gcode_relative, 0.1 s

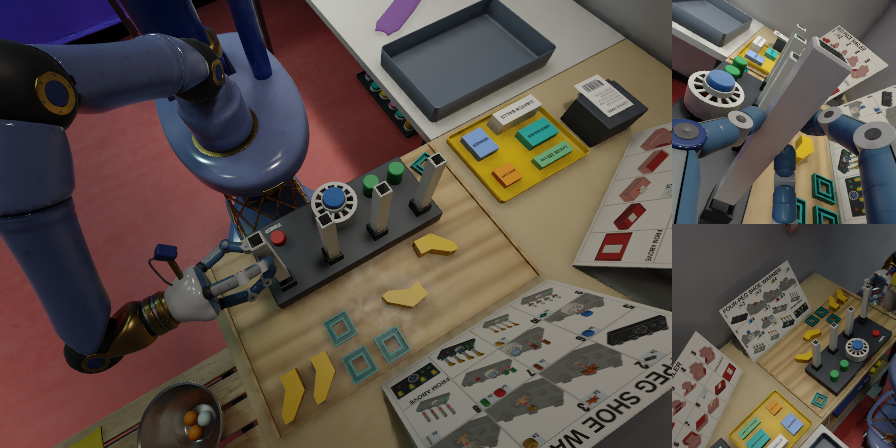R 453 -38 221, -4 99 -15, 100 4 0, 27, tips 0 -25 147, 17 10 145, -17 10 146. Base. Camera 660 16 726, -37 14 -92, 48 88 -6

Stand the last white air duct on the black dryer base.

G91 G1 X0.5 Y-0.4 Z-2.6 A0.0 B0.0 C0.0 S11.7
M100 (thumb) 0.0 0.4 -0.9
